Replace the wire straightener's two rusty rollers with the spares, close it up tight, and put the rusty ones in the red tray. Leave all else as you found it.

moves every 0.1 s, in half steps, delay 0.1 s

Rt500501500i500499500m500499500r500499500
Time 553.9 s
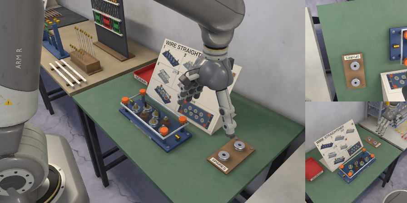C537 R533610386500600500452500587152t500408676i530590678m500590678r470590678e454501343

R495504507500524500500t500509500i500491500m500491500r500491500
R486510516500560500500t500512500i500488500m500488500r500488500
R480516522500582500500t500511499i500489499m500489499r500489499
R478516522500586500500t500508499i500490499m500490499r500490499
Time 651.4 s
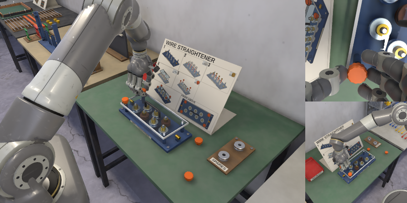C537 R480657487500600501425501433028t500474676i530516676m500526678r470514676e469541401

R498502498498590500500t500497500i500504500m500503500r500504500
R498502498498604502500t500497500i500505500m500505500r500505500e469494513
R500500498500610500500t500494499i500510501m500506500r500512501
R500498498500608500500t500494499i500510501m500502500r500512501
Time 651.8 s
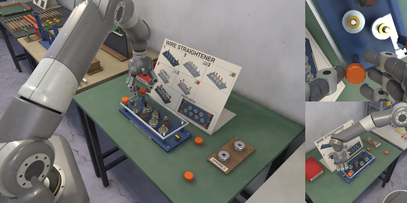C537 R480658487500600500400500502037t500470676i530521676m500531678r470520676e462539403

R500500500500606500500t500496500
R500500500500606500500t500499500i500505501r500505501
R500498500500606500500r500503501
R500498500500606500500
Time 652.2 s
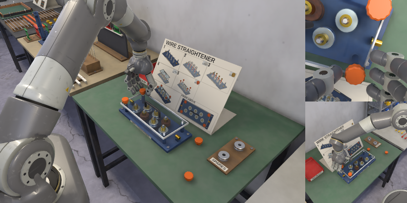C537 R480658487500600500433500574041t500467676i530529678m500531678r470529678e457538405

R500500500500606500500
R500500500500608500500
R500498498500610500500
R500498498500610500500
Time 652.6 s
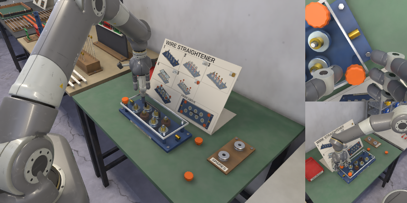C537 R480657487500600500510500599041t500467676i530530678m500531678r470530678e450538407

R500500500500612500500
R500502500500612500500e459506516
R500500500500610500500
R500498500500610500500
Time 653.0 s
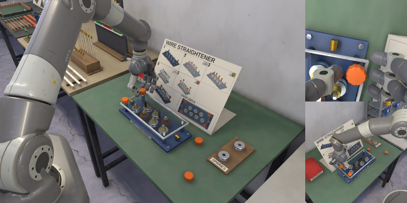C537 R479657487500600500582500558041t500467676i530530678m500531678r470530678e442539410

R502500500500612500500
R500502498500612500500
R498500498500610500500
R500498500500610498500
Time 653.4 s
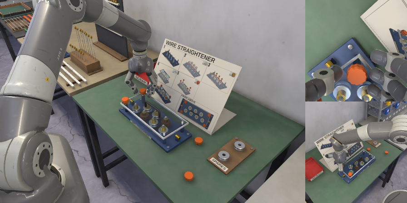C537 R479657487499600500597501476041t500467676i530530678m500531678r470530678e434541412

R502500500500610498500
R500502500500610500500
R500500500500612500500
R500500500500612500500
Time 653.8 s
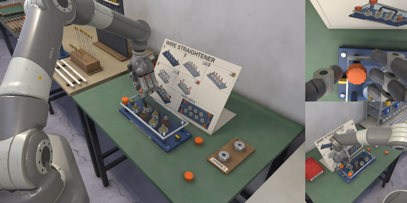C537 R480658487500600500545500411041t500467676i530530678m500531678r470530678e427545415

R500500500500610500500e461528514
R500500500500610500500
R500500500500612500500
R500500500500610500500
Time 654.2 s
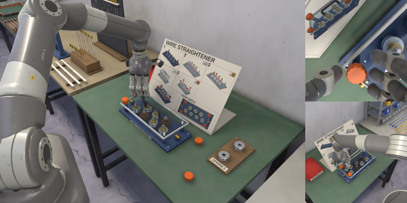C537 R480657487500600500462500407041t500467676i530530678m500531678r470530678e419551418

R500500498500610500500
R500500498500596500500
R500500500500554500500
R502500500500516500500
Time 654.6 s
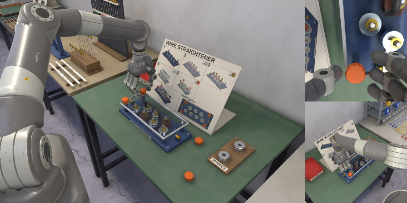C537 R479657487500600500413500450041t500467676i530530678m500531678r470530678e413557420

hold
hold
Rt500506500i500495500m500494500r500494500
Rt500512500i500489500m500488500r500488500
Rt500512500
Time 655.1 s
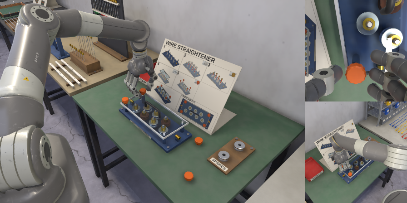C537 R480657487500600500413500451036t500469676i530528678m500528678r470528678e413557420

Rt500503499i500499500m500498499r500499499
Rt500505497i500500499m500497498r500500499
Rt500509496i500499499m500494498r500499499
R500500500500488500500t500510496m500494498r500497499
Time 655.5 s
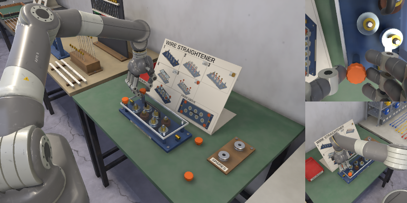C537 R480658487500600500413500450028t500473676i530522677m500525678r470522677e414557420

R498498500500454500500t500511497i500496499m500493498r500496499
R498498498500420500500m500492498
R500498498500400500500
R500498498500390500500
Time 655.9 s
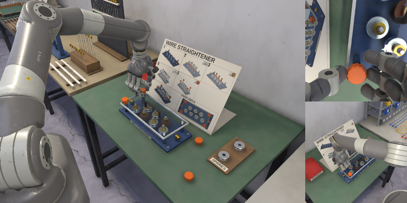C537 R480658487500600500441500419027t500475675i530519676m500525678r470518677e418552419

R500498498500388500500r500499500
R500498498500388500500
R500498498500388500500t500510497i500499500m500490498r500499500e529476487
R500500498500388500500
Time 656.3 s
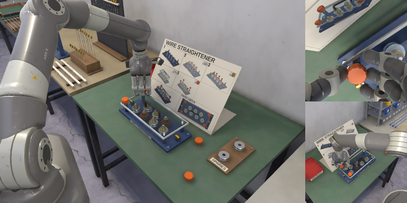C537 R480657487500600500522500403026t500475675i530518676m500525678r470518676e425546416

R500500498500388500500m500490497r500499500
R500498498500388500500
R502500498500390502500
R502500500500390502500
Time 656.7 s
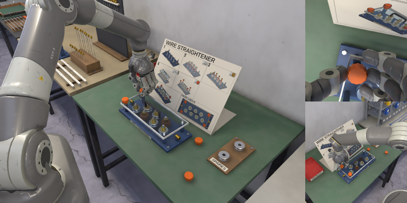C537 R479657487501600500589499454026t500476675i530517676m500526679r470517676e433542413

R502498500500388500500
R502498500500388500500
R502500502500390502500
R500500502500390502500
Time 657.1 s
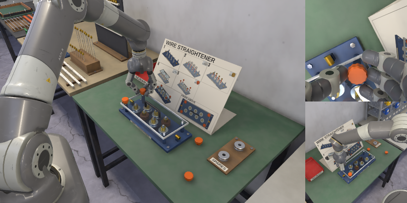C537 R480657486501600500593500536026t500476675i530517676m500526678r470517676e441539410

R500498502500388502500
R500498502500388502500e529496489
R500500502500388500500
R498500502500388500500
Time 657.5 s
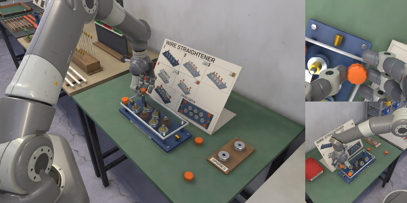C537 R480657486500600500534500594026t500476675i530517676m500525678r470517676e448538408

R498500502500390502500
R498500502500392502500
R496500502500394500500
R496500502500394500500
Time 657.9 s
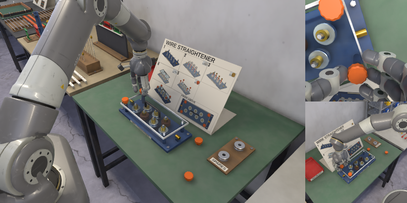C537 R480657486500600500452500588026t500476675i530517676m500525678r470517676e455538405

R496500502498394502500
R496500502498394502500
R496500500500394500500
R494500501500394500500
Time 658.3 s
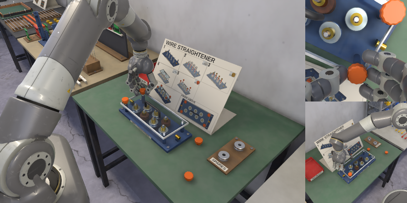C537 R480657487500600500403500525026t500476675i530517676m500525678r470517676e462539403

R494500501500394500500
R496500498500394500500
R496500498498396502500
R496500498498410502500
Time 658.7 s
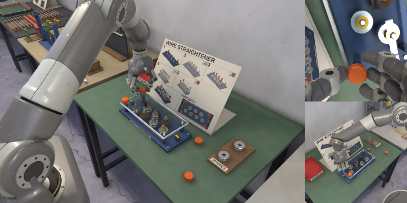C537 R480657487501600500415501447026t500476675i530517676m500525678r470517676e468541401

R496496498500442500500
R498492498500472500500i500499500m500489497
R498486498
R500482500
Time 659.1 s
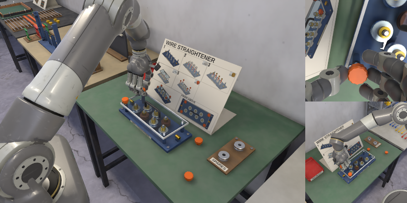C537 R480656487500600500442500419026t500476675i530517676m500526679r470517676e470541399

R500484500m500487496r500499500
R500488500500500500500
hold
R500498498
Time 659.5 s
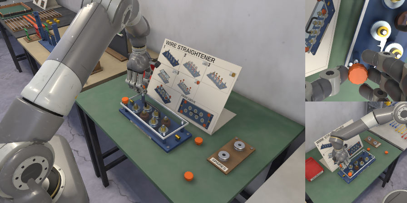C537 R480653487500600500441500419026t500477675i530517676m500526679r470516676e469540399

hold
hold
R479496488500524500500
R453490475500548500500e463460492
R430484465500566500500e429442491
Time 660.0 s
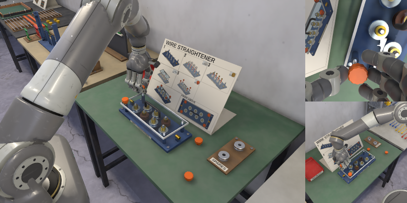C537 R477652485500600500432500427026t500477675i530516676m500526679r470516676e466535398

R421482458500578500500e410436489
R419484456500584500500e418444484
R419486456498586500500e430452479
R419490456498586500500
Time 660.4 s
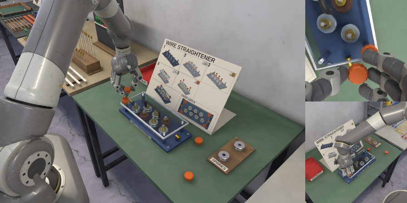C537 R459649476500600501402500478026t500477675i530516676m500526679r470516676e448523394

R428506461498588500500
R438522468500590500500
R455542476500592500500
R470562483500596502500
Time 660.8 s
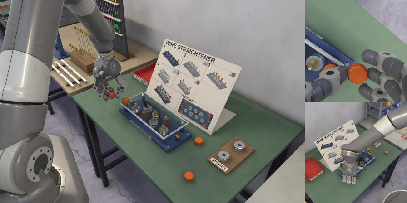C537 R444651468501600501411500545026t500477675i530516676m500526679r470516676e437519393

R485568491500572502500
R496562496500532500500
R500556498500508500500
R500554498
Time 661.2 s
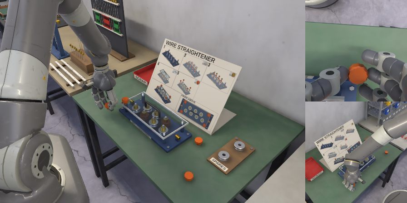C537 R441666466500600500437500578026t500477675i530516676m500526679r470516676e434525400

R500544500
R500530500
R500514500
R500504500
